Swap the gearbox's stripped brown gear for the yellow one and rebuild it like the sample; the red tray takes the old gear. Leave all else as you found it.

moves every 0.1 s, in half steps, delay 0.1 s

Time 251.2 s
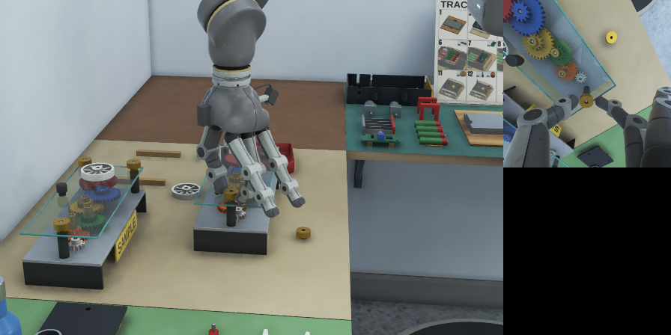C522 R493622532500600500575500434029t500472676i530621660m500525678r470625657e543481578

R500500500500498500500
Ri500501499
Rt500503500m500497500
R502500501500502500500t500505500m500496500
R502500501500506500500m500496500
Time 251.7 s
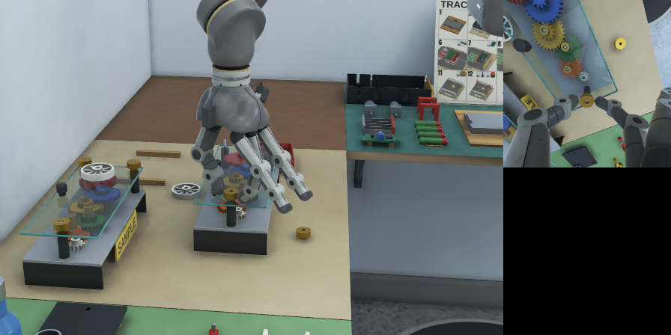C522 R493622532500600500581500442026t500474676i530623658m500523678r470625657e543482578

R500500500500518500500t500505500m500496500
R500500500500536500500t500499500m500496500
R501500498500566500500t500502499i500501499m500497499r500499501e512492474
R500500500500594500500t500505498i500499501m500493497r500495504
R500498500500608500500t500509497i500494505m500489496r500493506
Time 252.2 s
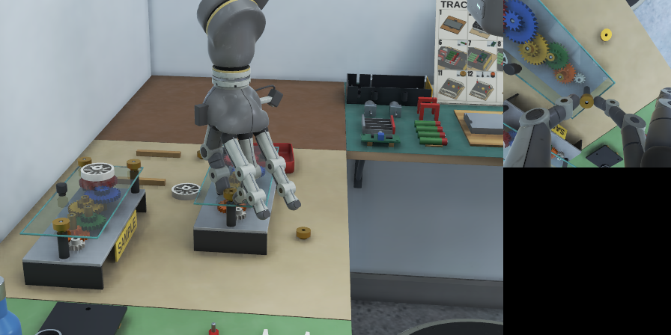C522 R493622532500600500543500410022t500475676i530623659m500521678r470624658e545480574

R500500500500612500500t500509497i500491507r500493506
R500500500500612500500i500491507r500492506
R500498500500610500500i500492506r500492506
R500498500500610500500i500492505r500492506
R500498500500610500500i500492505r500492505
